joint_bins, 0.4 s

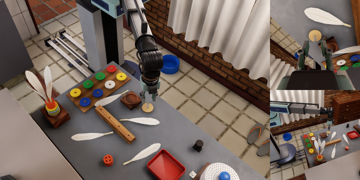R joints 33 90 147 147 0 -90 -3, 685 -406 80, 0 0 -100, -50 -87 0, 36. Torso joints 693. Base. Camera 1089 -887 915, -45 44 -78, 70 72 1

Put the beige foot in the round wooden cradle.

128 117 128 128 128 139 128 96 128 128 128 128
